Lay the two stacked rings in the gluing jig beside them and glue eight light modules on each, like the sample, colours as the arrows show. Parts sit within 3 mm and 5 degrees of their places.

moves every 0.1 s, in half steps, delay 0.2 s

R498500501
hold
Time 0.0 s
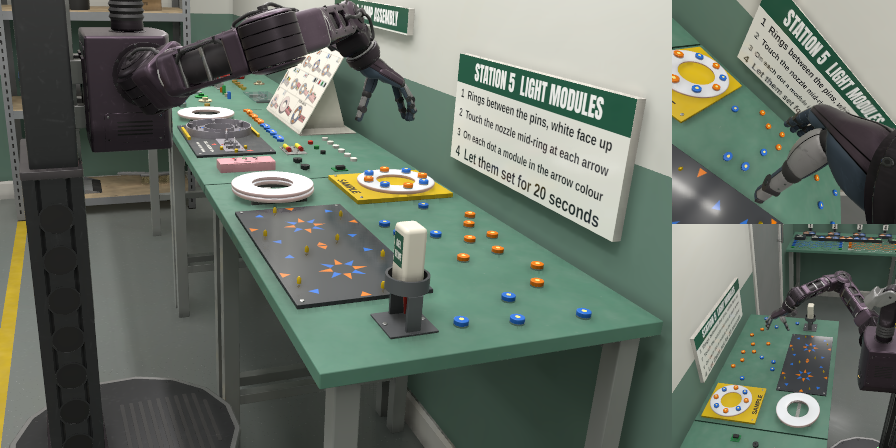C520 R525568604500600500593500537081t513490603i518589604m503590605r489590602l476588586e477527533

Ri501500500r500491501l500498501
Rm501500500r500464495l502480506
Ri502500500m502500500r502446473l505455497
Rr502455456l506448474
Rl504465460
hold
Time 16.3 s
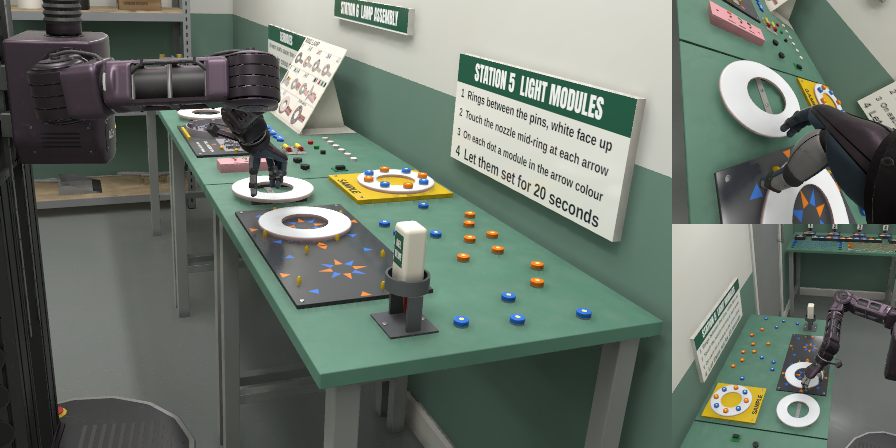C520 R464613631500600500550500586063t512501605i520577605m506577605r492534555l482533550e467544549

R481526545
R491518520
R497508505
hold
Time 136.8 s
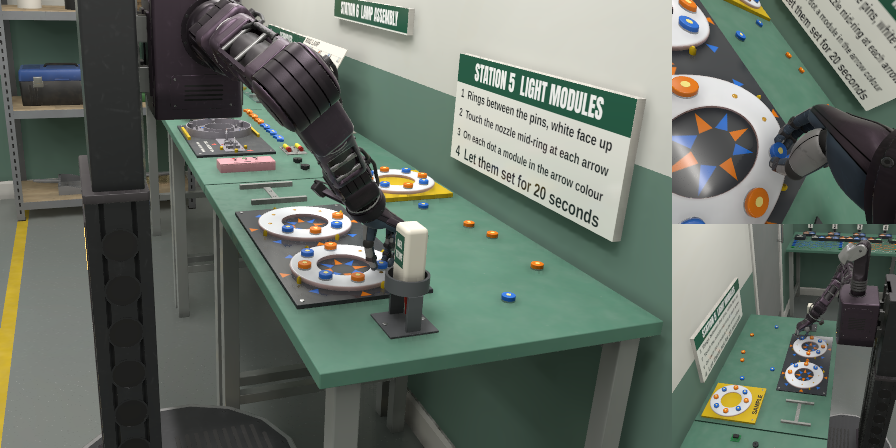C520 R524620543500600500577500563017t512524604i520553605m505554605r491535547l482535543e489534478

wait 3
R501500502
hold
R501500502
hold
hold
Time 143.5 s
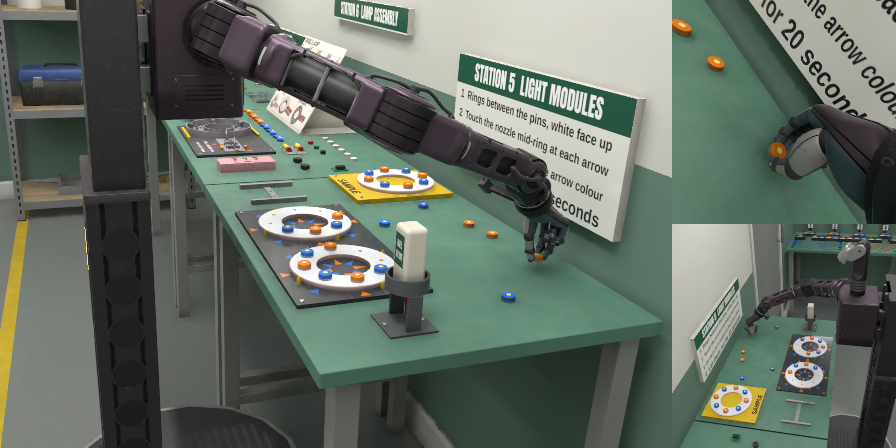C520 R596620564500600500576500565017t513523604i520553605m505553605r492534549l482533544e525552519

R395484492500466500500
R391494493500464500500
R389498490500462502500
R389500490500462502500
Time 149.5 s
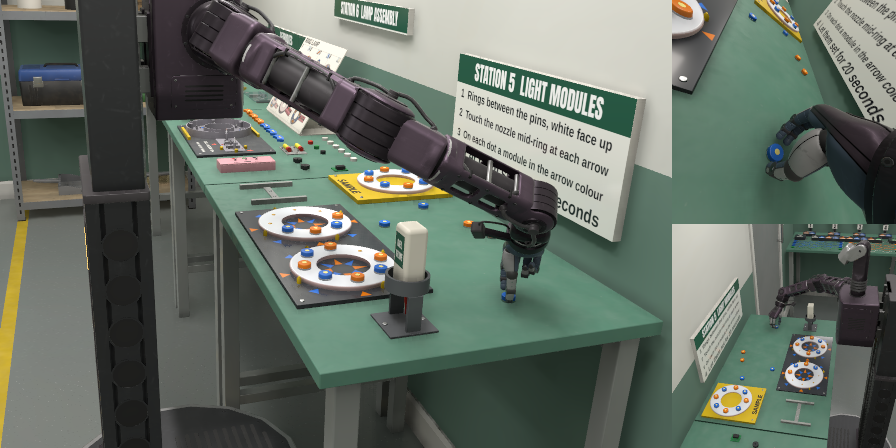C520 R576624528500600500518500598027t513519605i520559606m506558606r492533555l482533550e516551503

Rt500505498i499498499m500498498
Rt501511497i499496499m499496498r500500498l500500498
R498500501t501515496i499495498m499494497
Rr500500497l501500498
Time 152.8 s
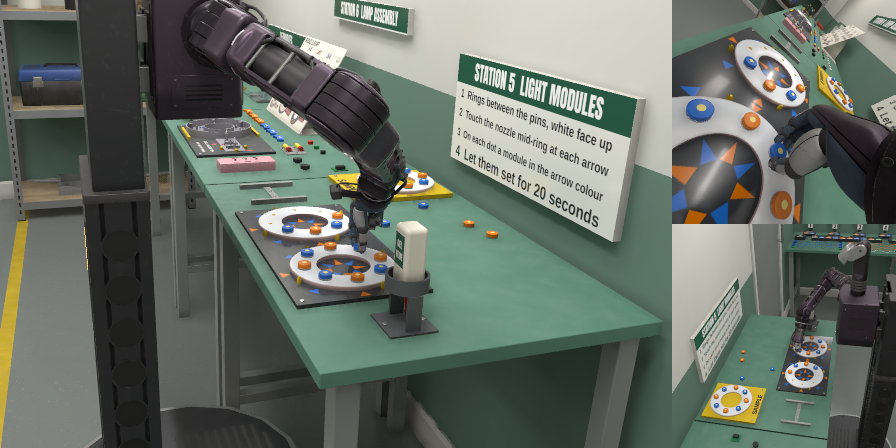C520 R515620567500600500484500599017t513523604i520553605m505553605r491536547l482535542e505544489

Rt500497500i500503500m500503500
R500498502t500495500i500505500m500505500
Rt500488500i500514500m500514500r500500503l500499501
R500494502t500491500i500511500m500511500r500499503l500499504
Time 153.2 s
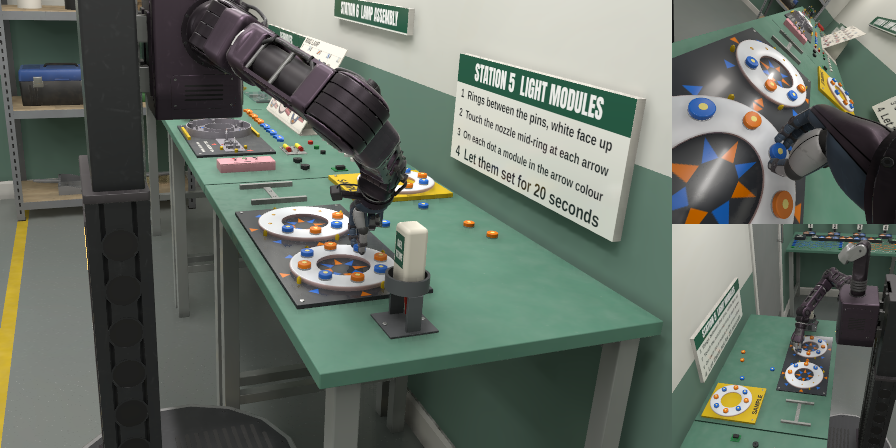C520 R515621567500600500483500599022t512521604i520555605m505555605r491536547l482535542e505544489

R501488502t500494500r500498506
R509478506500502500500t500499500r500500504l501499505
R522472513500506500500r500500503
R547474528500510500500r500500503l501499503
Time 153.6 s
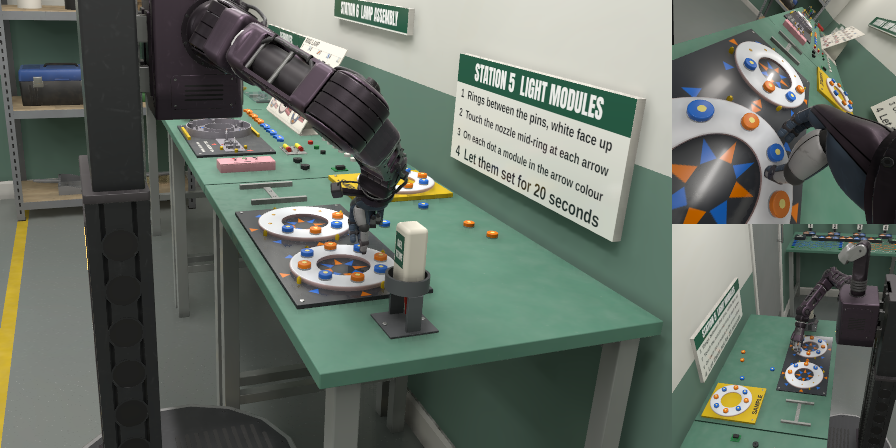C520 R515619567500600500483500599042t512512604i520567605m505567605r492534551l482534546e505544489

R571482539500516500500r500500502
R587490549500518500500
R592494553500520500500r500500501
R594498553500522500500e545510554
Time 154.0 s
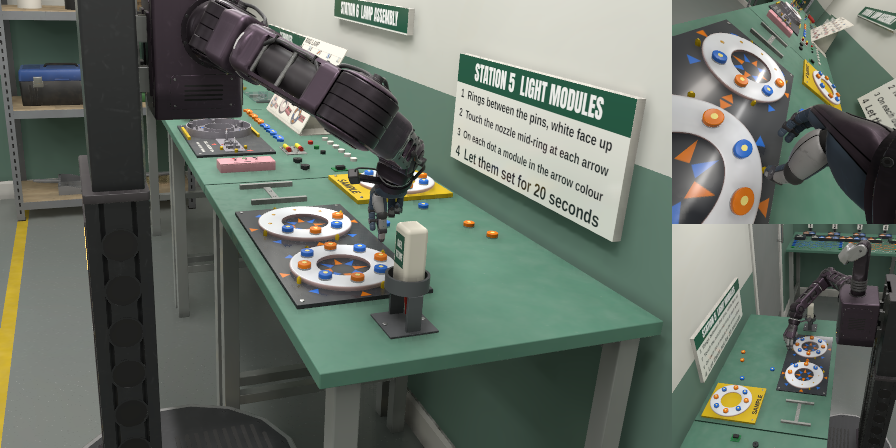C520 R526615573500600500491500600042t512512604i520567605m505567605r492534555l482532549e509544492

R593500551500522500500
R593498551500520498500
R593498551500520498500
R593498551500522498500
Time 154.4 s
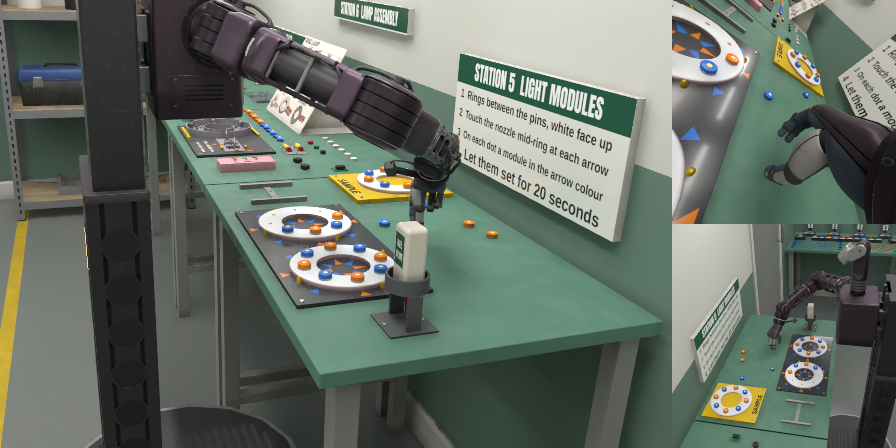C520 R545614583499600500506500600042t512512604i520567605m505567605r492534555l482532550e518546503

R593500551500522498500
R593500551499522498500e531510577
R593504549499520498500e529506585
R587512547499520498500
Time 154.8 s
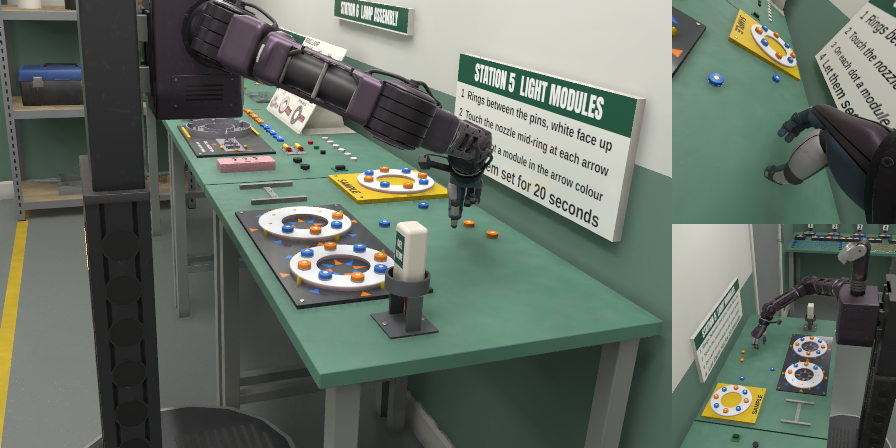C520 R565614593499600500520500598042t512512604i520567605m505567605r492534555l482532550e525549517

R580522544500518498500
R555532529500512498500
R529536515500508498500
R509526504
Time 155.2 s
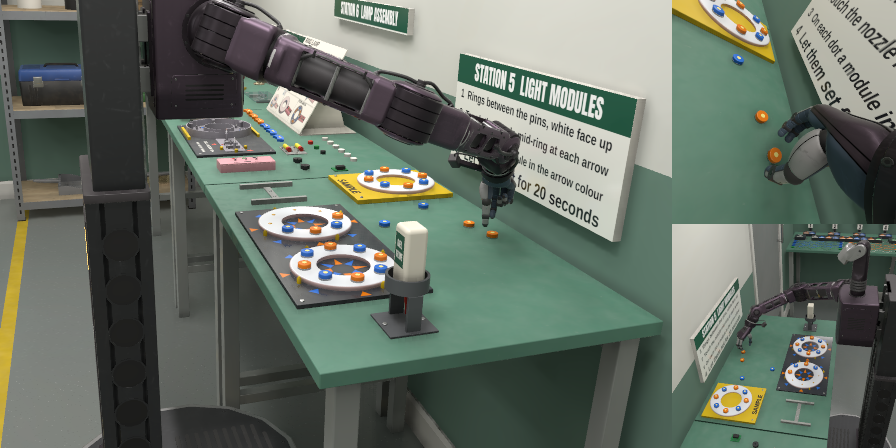C520 R582617602499600500533500594042t512512604i520567605m505567605r492534555l482532550e530552535

hold
hold
R498498501
hold
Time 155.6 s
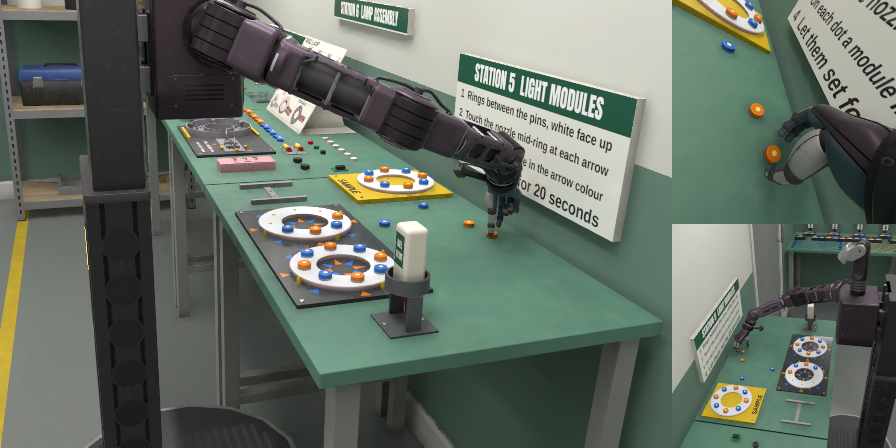C520 R585622603500600501535500594042t512512604i520567605m505567605r492534555l482532550e529556542

hold
R498510501t500506500i500494500m500494500
R498520501t500512500i500488500m500488500
R498520501t500512500i500488500m500488500
R498512501t500511500i500494500
Rt500504500i500494500m500494500
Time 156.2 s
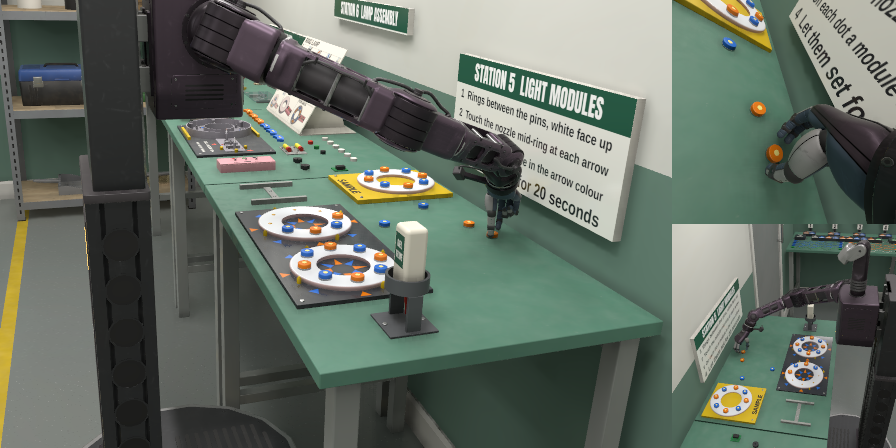C520 R585624603500600500535500594033t512516605i520562606m505562606r492534555l482532550e529557543

Rt500501499i500498499m500499499
Rt501506498i499496499m500496498r500500499
Rt501512496i499495498m500495497r500500497l500500498
Rt502513496m500494498
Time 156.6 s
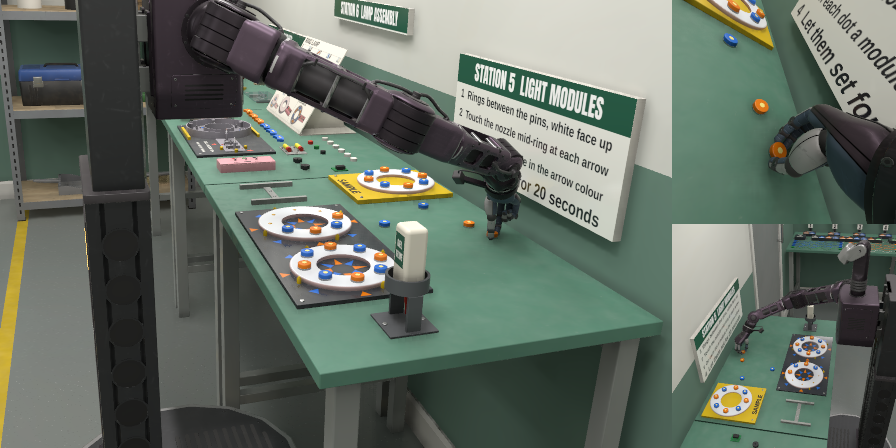C520 R585625603500600501535500594019t512523605i520554606m505555606r492534555l482532550e529558544

Rt501513496i499494498m500494498l501500498
Rr500500498l501501498
Rt501512497r500500498
Rr500500498l500500498
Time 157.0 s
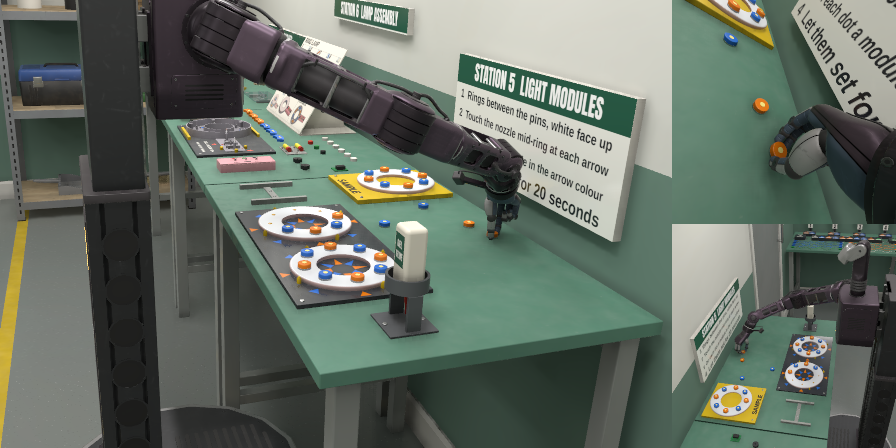C520 R585625603500600500535500594017t513524604i520554605m505554605r492534553l482532548e529558544

R500490500
R500472500r500500498l500500498
R485454505498496500500
R455446510498492500500
R425454513500486500500r500501498l500501499e504464439
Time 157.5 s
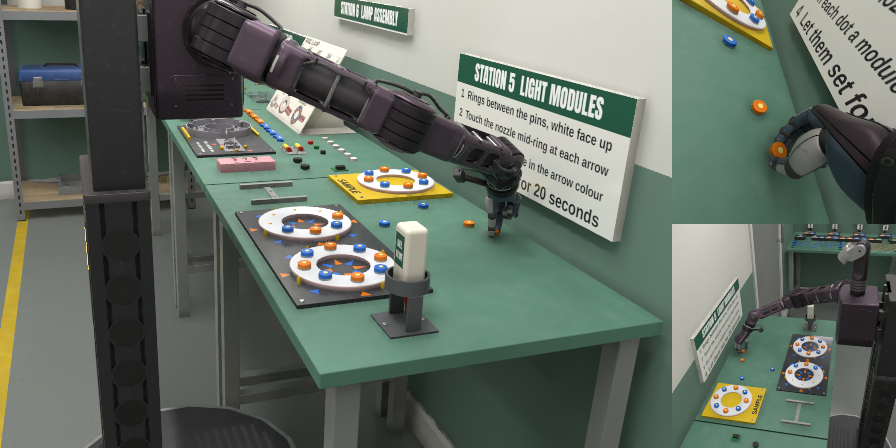C520 R585623603500600500535500594017t513524604i520554605m505554605r492534550l482533545e529557543

R399472517502480500500e501470445
R386488520500478502500
R381496523500478502500
R384498522500478500500
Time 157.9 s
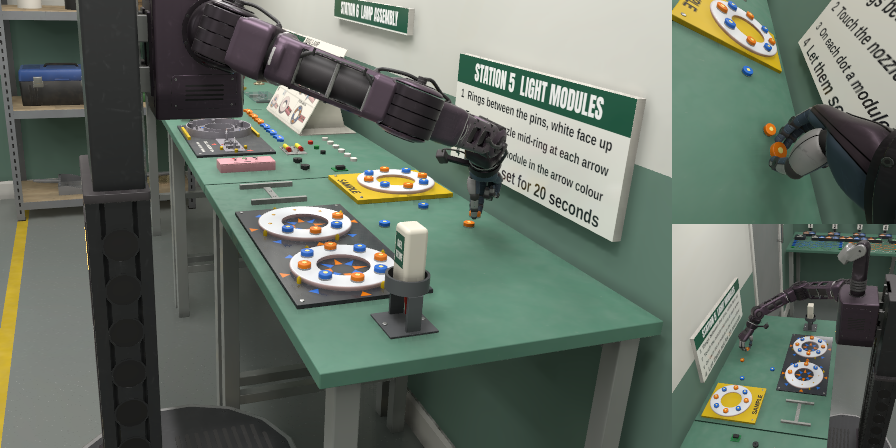C520 R572615606501600500527500596017t513524604i520554605m505554605r492535548l482534544e530550532

R384500522500478500500
R384500522500476502500r499501499l500501499
R383500524500476502500
R386500522500478502500
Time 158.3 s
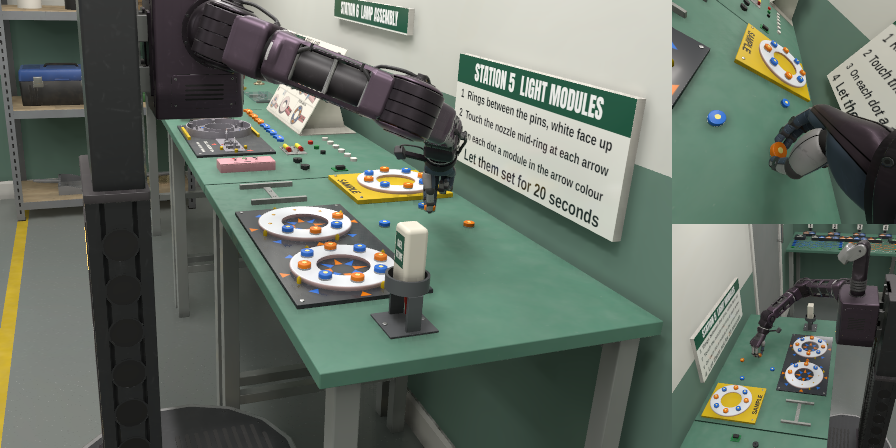C520 R549614610501600500512500599017t513524604i520554605m505554605r492535548l482534544e529549527

R384500522500478500500
R384500522500478500500e499518514
R384500522500478502500e500520525
R386500522500478502500
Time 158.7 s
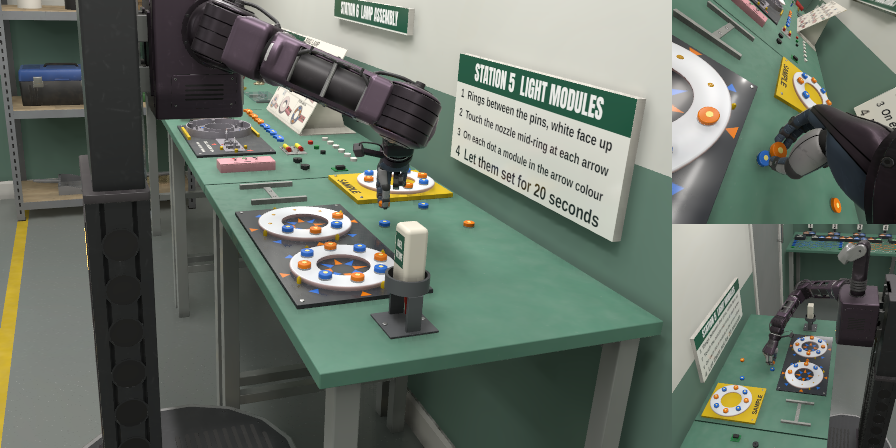C520 R526614614501600500496500600017t513524604i520554605m505554605r491536547l482535543e528552527

R388498523500478502500
R386500522500478500500
R386504520500478500500
R403510518500480500500
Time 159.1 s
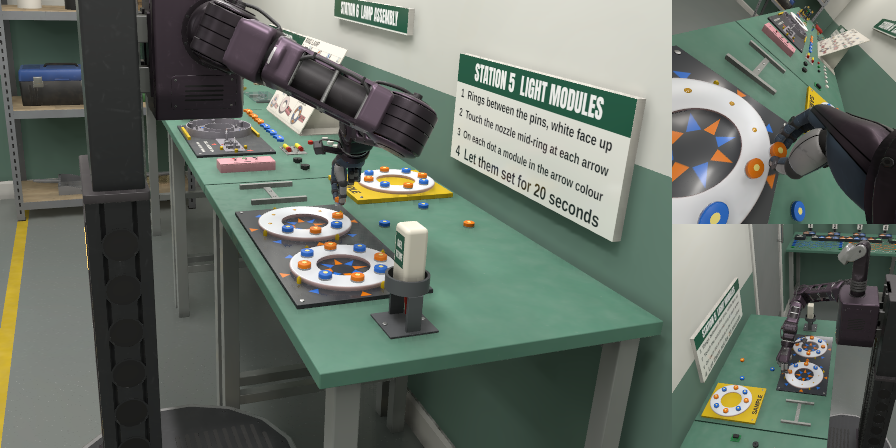C520 R503614618500600500481500598017t513524604i520554605m505554605r491536547l482535543e528557534

R429522514500486502500
R459528509500492502500
R483528504
R496518501
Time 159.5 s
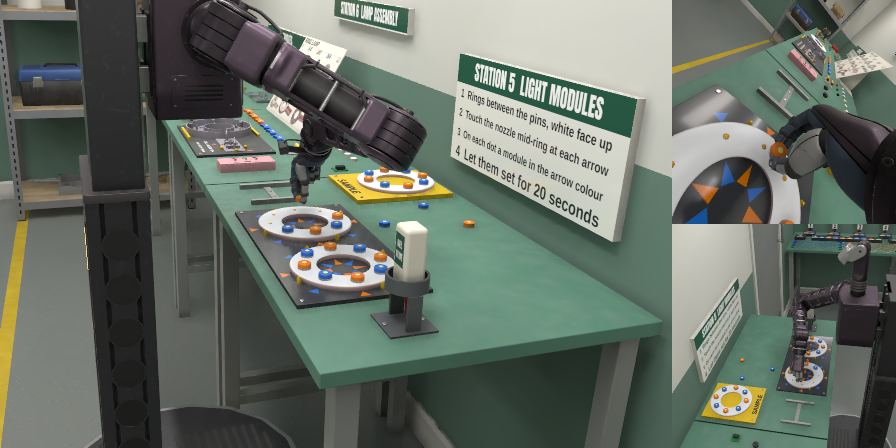C520 R484616622500600500468500595017t513524604i520554605m505554605r491536547l482535543e525565543

R498510500
hold
hold
Rt500512497
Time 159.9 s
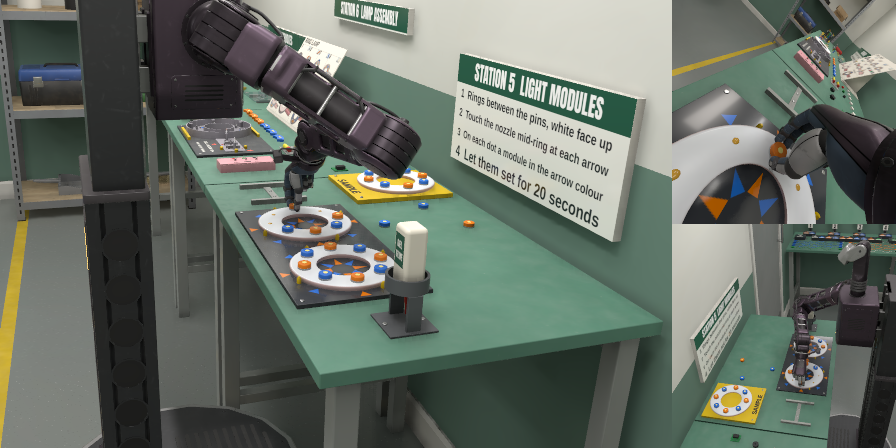C520 R482620622500600500466500594017t513524604i520554605m505554605r491536547l482535543e523568543

R500500502500500498500t500509498i500496499m500495499
R501500502t500503500i500498500m500498500
R501500502500498500500t500499500i500501500m500501500
Rt500497500i500503500m500503500
Rt500495500i500505500m500505500
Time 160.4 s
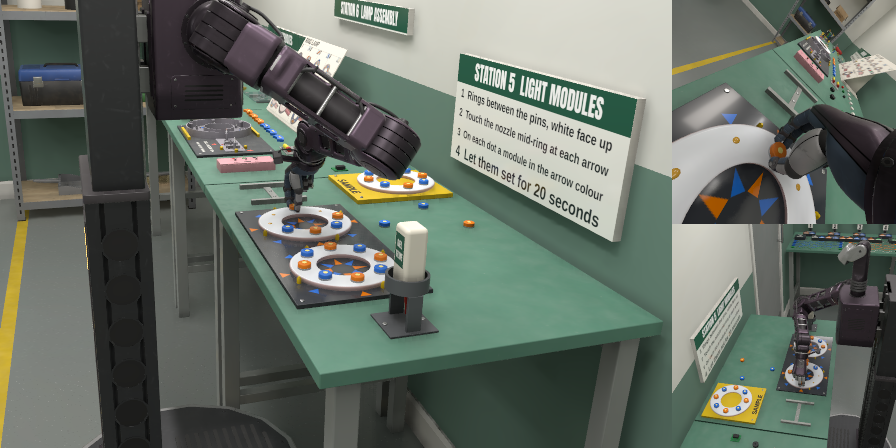C520 R482621622500600500466500594019t512523605i520554605m505555606r491536547l482535543e523568543

R500500502t500489500i500512500m500512500r500500503l500499503
Rt500491500i500510500m500510500r500499503
R498494501r500498506l501498505
R500488502m500502500r500499503l500500503
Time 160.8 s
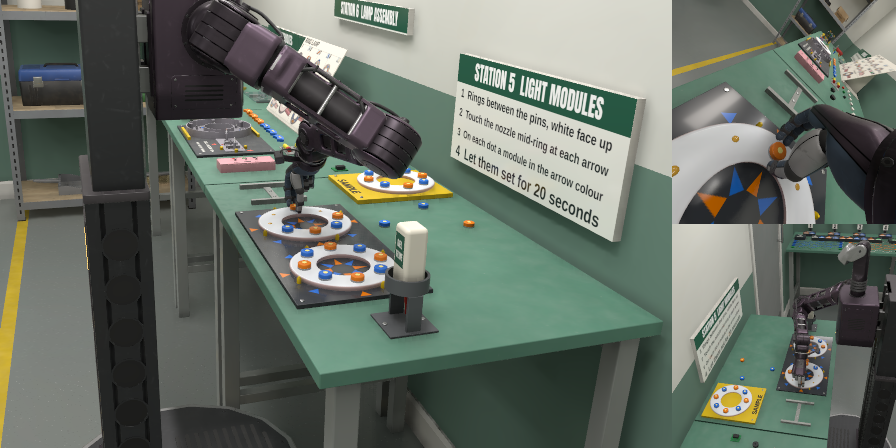C520 R482621622500600500466500594034t512516605i520562605m505563606r491536548l482534544e524568543

R511478507500502500500r500500503l500500503
R528472511500504500500r500500502l500500501
R559474522500508500500l500500501
R587482531500514500500r500500502l501500501e521456505
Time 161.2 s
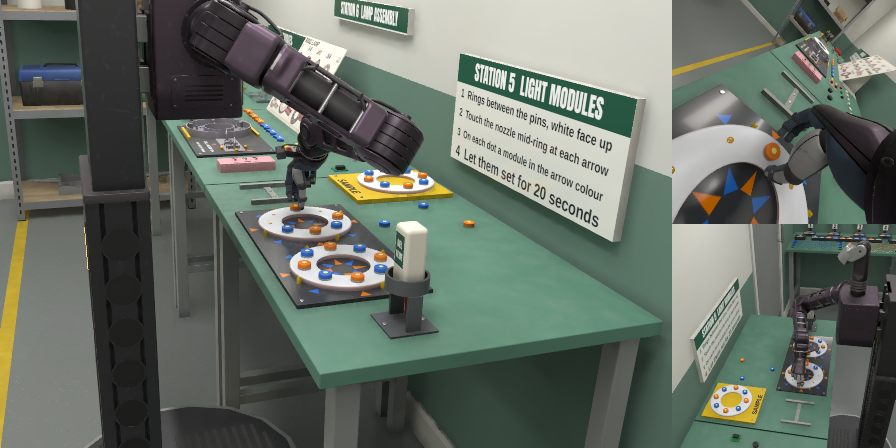C520 R484618623500600500466500594042t512512604i520567605m505567605r491534553l481534548e524567544

R604490537500516500500
R608496540500516500500r500500501
R610498540500516498500
R610498540500516498500l500499501
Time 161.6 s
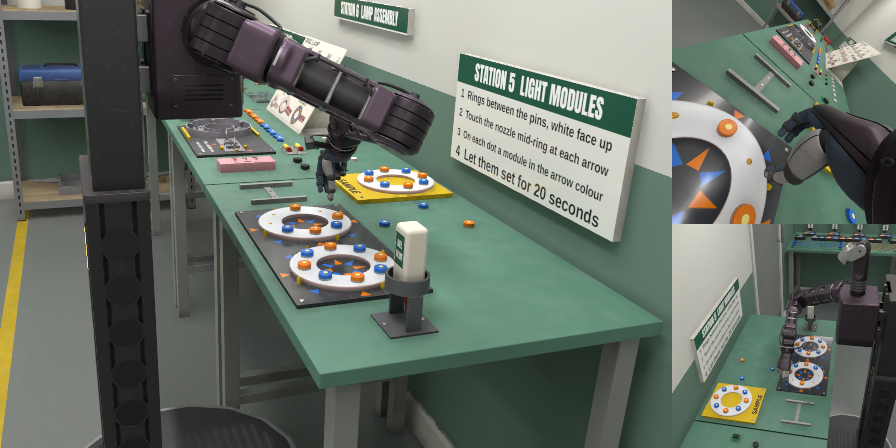C520 R502614629499600500475500597042t512512604i520567605m505567605r491534555l482534549e528559544

R610498540500516498500
R608500538500516500500
R608500540500516498500
R608502540500516498500
